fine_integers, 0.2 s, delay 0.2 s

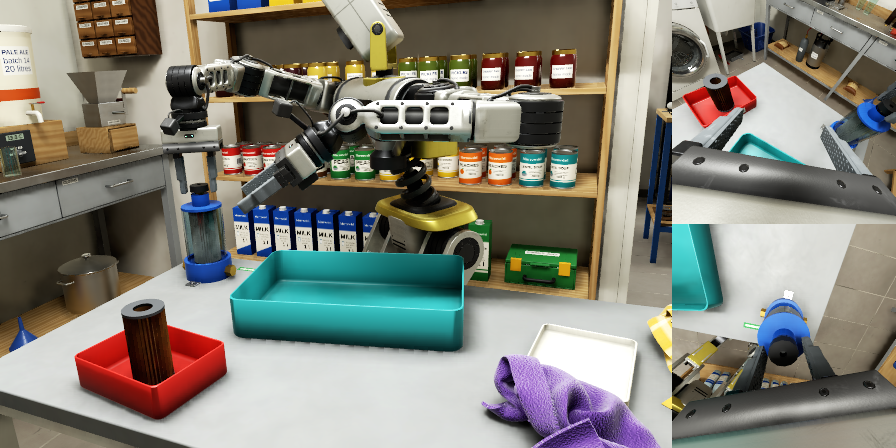R 521 44 194, 0 0 -100, 90 -43 0, 49. L 495 295 218, 79 -30 -54, -35 -94 0, 109. Base. Camera 759 1150 421, -43 -86 -28, -89 46 -5
52050,4355,19358,-26608,-16698,87,4924,49524,29493,21757,25775,-4693,14003,10882,0,0,0

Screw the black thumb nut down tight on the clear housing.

52081,4350,19363,-16491,-26704,-18,4923,49527,29479,21738,25768,-4686,14010,10882,-23,4,-2
